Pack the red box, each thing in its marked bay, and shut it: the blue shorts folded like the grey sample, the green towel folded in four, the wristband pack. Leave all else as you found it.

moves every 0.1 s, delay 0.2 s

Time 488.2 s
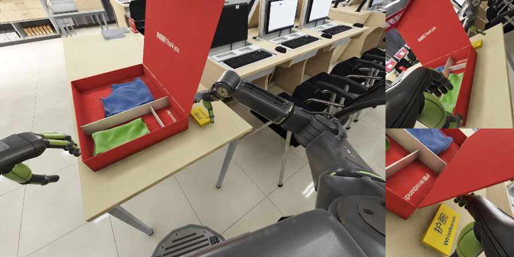C549 R513616377500600500448500585096t515472614i521622614m504622615r488623611l471619590e589580316 L427580292511597524459526413050t515486624i521421626m504421625r487420622l473418609e372550195 E484549

R498502503
R498502503
R498502503i500502499m500502499r500502498l500501499
R497501503501501500500t500498499
R498502503i500501499m500502499l500501499
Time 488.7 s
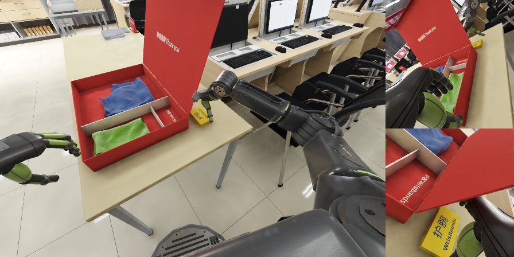C549 R511617379500600500448500585096t515469612i521624612m504624613r488625610l470621588e587581317 L427580292511597524459526413050t515486624i521421626m504421625r487420622l473418609e372550195 E484549

R499503503
R499504503t500499499i500501499m500501499r500501499l500501499
R499504501
R499504500t500500499
R500505500
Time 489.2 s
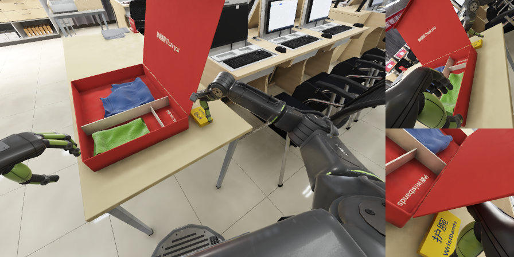C549 R510619381500600500449500586096t515467611i521625611m504626612r487627608l470622587e585581317 L427580292511597524459526413050t515486624i521421626m504421625r487420622l473418609e372550195 E484549

R500505499
R501505499
R501505499
R501505500
R500504500
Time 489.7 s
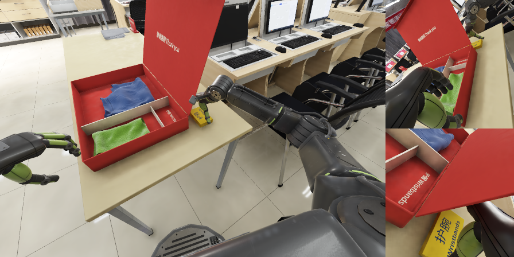C549 R510622381500600500449500586096t515467610i521626610m504627611r487627607l470622587e585583317 L427580292511597524459526413050t515486624i521421626m504421625r487420622l473418609e372550195 E484549

R500504499
R501505499
R501505499
R501505499
R500504499
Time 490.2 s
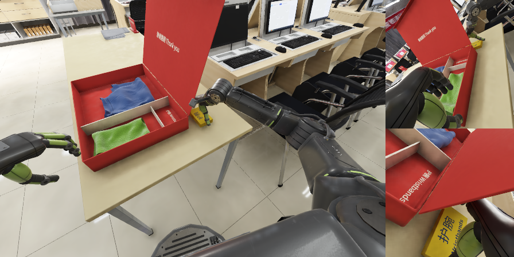C549 R510625381500600500449500586096t515467610i521626610m504627611r487627607l470622587e585584316 L427580292511597524459526413050t515486624i521421626m504421625r487420622l473418609e372550195 E484549

R500503500
hold
hold
hold
hold
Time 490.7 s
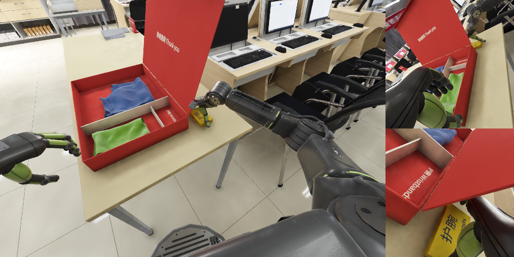C549 R509627381500600500449500586096t515467610i521626610m504627611r487627607l470622587e584585316 L427580292511597524459526413050t515486624i521421626m504421625r487420622l473418609e372550195 E484549

hold
R502498500
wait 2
Ri500498501m500499501r500499501l500498502
Rt500504504i500499501r500495504l501496504
Rt500503502i500497501
Rt500502502i500496503m500496503
Ri500499501m500499501
Rt500503501i500499501m500499500
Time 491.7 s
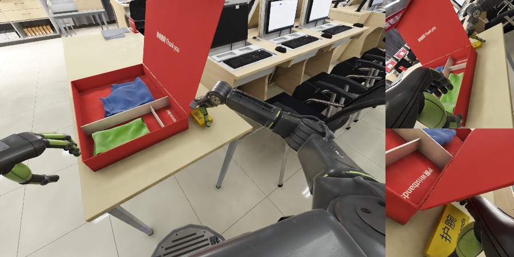C549 R510627381500600500449500586096t515470612i521625611m504626612r487624611l471619590e585585316 L427580292511597524459526413050t515486624i521421626m504421625r487420622l473418609e372550195 E484549

Rt500501501i500501500m500499500
Rt500502501i500498501m500498501
Rm500498502
Rt500499499m500501500
Rt500502501i500498501m500499500
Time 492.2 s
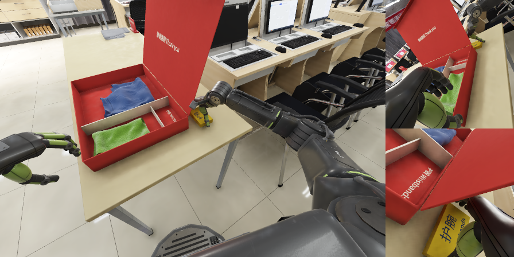C549 R510627381500600500449500586096t515472614i521621614m504622615r487622611l471619590e585585316 L427580292511597524459526413050t515486624i521421626m504421625r487420622l473418609e372550195 E484549

Rt500498499i500501499m499500500
Rt500501501i500500501m500498501
Rt500502501
Rt500503502i500498501r500498502l500497503
Rt500504503i500495504m500496504r500496504
Rt500504503r500495504l501497503
Rt500503502i500496503m500496503r500494504l501497503
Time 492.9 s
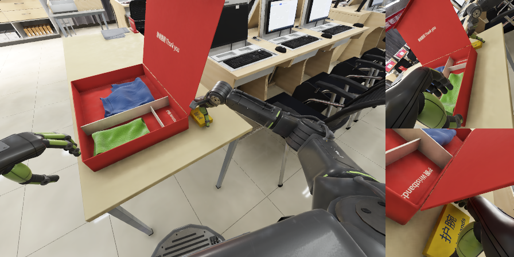C549 R510627381500600500449500586096t515474615i521620615m504621615r487622612l471618591e585585316 L427580292511597524459526413050t515486624i521421626m504421625r487420622l473418609e372550195 E484549

Ri500496502m500496503l500496503
Rt500501501m500497502l500497503
Rt500502501
Rt500501500i500498501m500499500
Rt500505501i500496502m500497501r500498501l500497502
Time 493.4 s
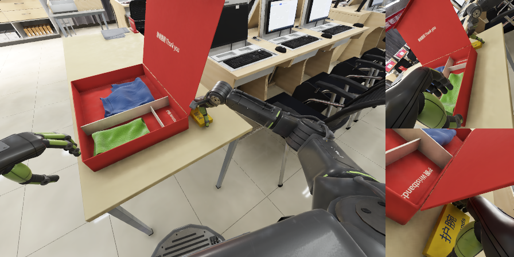C549 R510627381500600500449500586096t515478618i521614619m504615621r488615617l472612596e585585316 L427580292511597524459526413050t515486624i521421626m504421625r487420622l473418609e372550195 E484549

Rt500506503i500491505m500495503r500495503l500491506
Rt500509505i500492505r500495503l500493505
Ri500496503m500496503r500495503
Rt501497498i500501499m500495502r500495502l500498501
Rt501501500i500496501m500499500r500493501l500497502
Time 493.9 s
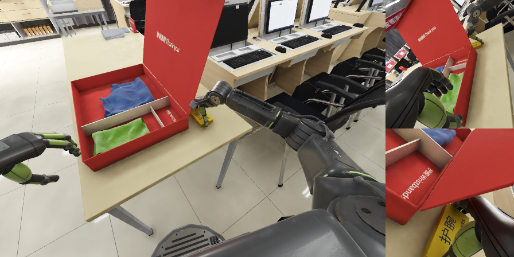C549 R510627381500600501449500586096t515483621i521609623m504610623r488611620l472605601e585585316 L427580292511597524459526413050t515486624i521421626m504421625r487420622l473418609e372550195 E484549

Rt501509503i500494502m500500499
Rt500513505m500500499
Ri500497501
Rt499512504
hold
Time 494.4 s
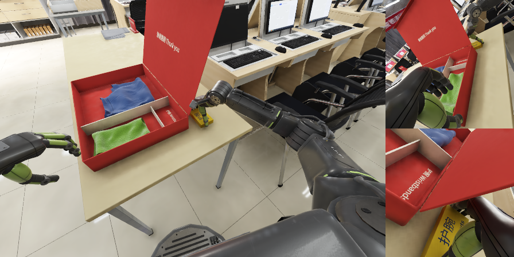C549 R510626381500600501449499586096t515482621i521607624m504607624r488604621l472602604e585585316 L427580292511597524459526413050t515486624i521421626m504421625r487420622l473418609e372550195 E484549

Rr500498501
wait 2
R502500499
R502498499
R502495499
R501492499
R501490498
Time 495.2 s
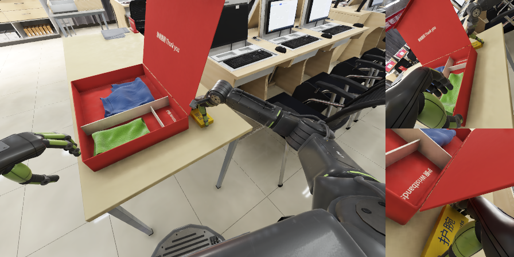C549 R510626381500600500449500586096t515483621i521607624m504607624r488605621l472602604e585585316 L427580292511597524459526413050t515486624i521421626m504421625r487420622l473418609e372550195 E484549

R502491497
R503492496
R503493495
R504494493
R505495492499500500500
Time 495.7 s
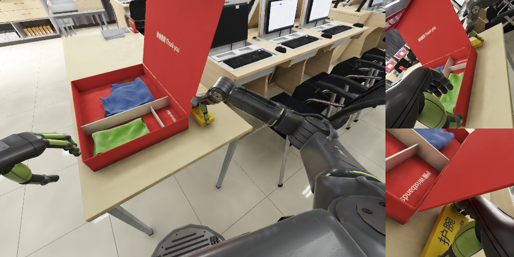C549 R511622380500600500449500586096t515483621i521607624m504607624r488605621l472602604e586583316 L427580292511597524459526413050t515486624i521421626m504421625r487420622l473418609e372550195 E484549

R506496490
R507496489
R507497490
R506497491
R504498493
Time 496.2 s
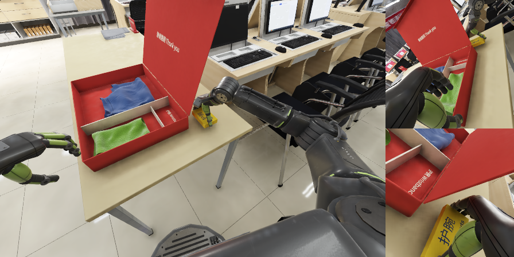C549 R514620375500600500449500586096t515483621i521607624m504607624r488605621l472602604e590583314 L427580292511597524459526413050t515486624i521421626m504421625r487420622l473418609e372550195 E484549

R503499495
hold
R501499499
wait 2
R503497495
R506496491t499512504i501498501
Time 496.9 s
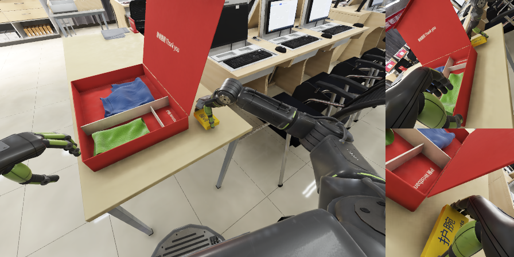C549 R515620373500600500449500586096t514483621i521607624m504607624r488605621l472602604e592582313 L427580292511597524459526413050t515486624i521421626m504421625r487420622l473418609e372550195 E484549

R508494486
R510492482
R512490478e519491490
R512489477
R510488478
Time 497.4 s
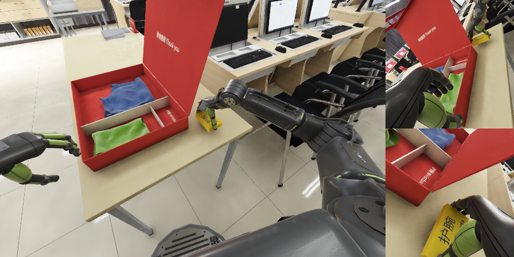C549 R518618367500600500449500586096t514484622i521609623m504607624r488606621l472602604e597581310 L427580292511597524459526413050t515486624i521421626m504421625r487420622l473418609e372550195 E484549

R508488479500499500500
R505487481
R502487481
R495486479
R490486478500500500500t499510503i499496502
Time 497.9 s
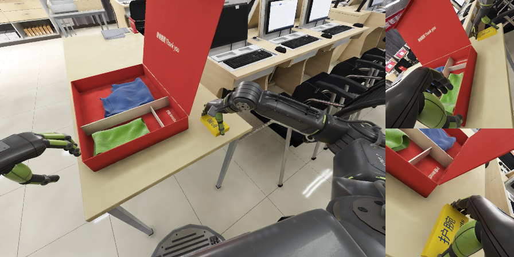C549 R523612356500600500448500586096t514484622i521609623m504607624r488606621l472602604e605577306 L427580292511597524459526413050t515486624i521421626m504421625r487420622l473418609e372550195 E484549

R485487480
R482489483
R479490485
R477491486
R476492487
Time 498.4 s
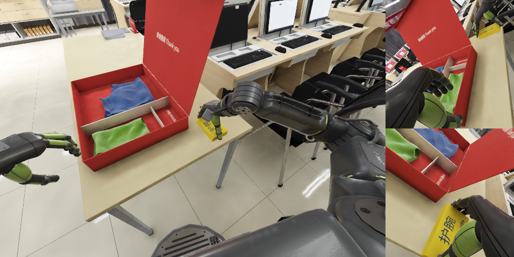C549 R517605345500600501448499586096t514485622i521609623m504608624r488606621l472602604e602577308 L427580292511597524459526413050t515486624i521421626m504421625r487420622l473418609e372550195 E484549

R476493487
R478494488
R479496491t500508503m500499501r501495501
R476497498
R474497504e473498513
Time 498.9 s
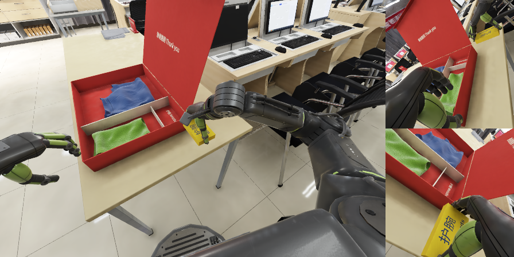C549 R504601338500600500448500586096t514485622i521609623m504608624r487606621l472602604e589579316 L427580292511597524459526413050t515486624i521421626m504421625r487420622l473418609e372550195 E484549

R475497511i501496502r500496501
R479498516t498509503
R483499518
R487499520
R488499522
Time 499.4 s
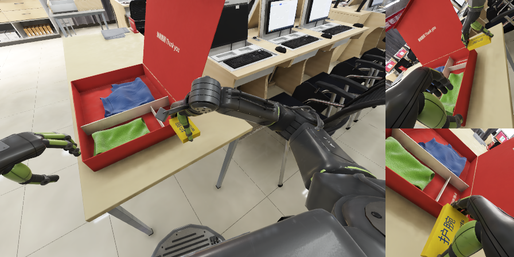C549 R492600341500600500448500586096t515484622i521609623m504607624r488606621l472602604e576579322 L427580292511597524459526413050t515486624i521421626m504421625r487420622l473418609e373550195 E484549

R487499522
R487499523t501510503i500497501
R487499523
R487499523
R487499523t501510503i500494502m500496501r500499500l500497502
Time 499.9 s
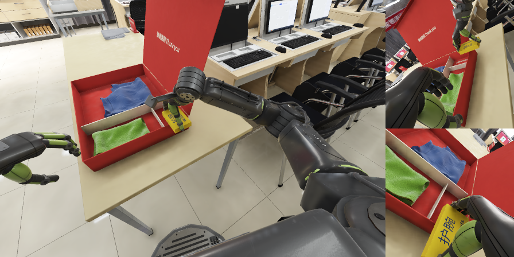C549 R483600353500600500448500585096t514483621i521608623m504607625r488606621l472602604e568578325 L427580292511597524459526413050t515486624i521421626m504421625r487420622l473418609e373550195 E484549

R487500523t501506502
R488500522t500503501i500492500m500491501r500490500l500492504
R493500513t500496499i500492499m500488500r500489500l500492503
R499499504i500492499m500489500r500490500l500498501
Rt500499500i500504500m500501500r500499500l500501500
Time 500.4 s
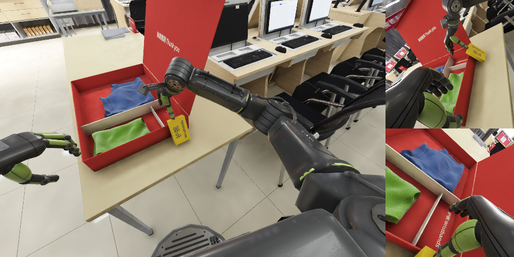C549 R475601366500600500448500585087t515497625i521597627m504602626r488600622l472598606e559576326 L427580292511597524459526413050t515486624i521421626m504421625r487420622l473418609e373550195 E484549

Rt500501500i500498500m500498500r500498500l500499501
R501499499500500500500t500510501i500501500m500500499
Rt500503501i500497500m500497500
Rt500505501i500498500m500498500
Rt500501499m500497500
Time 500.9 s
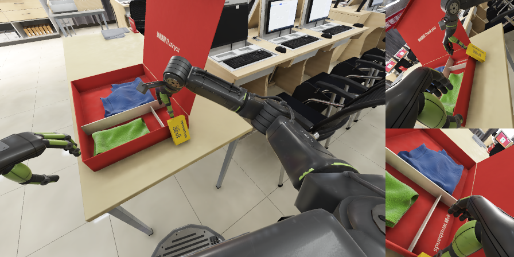C549 R475601367500600500448500585080t515497625i521591626m504593625r488591622l472592608e558576327 L427580292511597524459526413050t515486624i521421626m504421625r487420622l473418609e373550195 E484549

Rt500502499i500503499m499500500
Rt500499500i500500499m500498500
Rt500503500i500497500m500497500
Rt500501499i500497500m500499500
Rt500499499i500499500
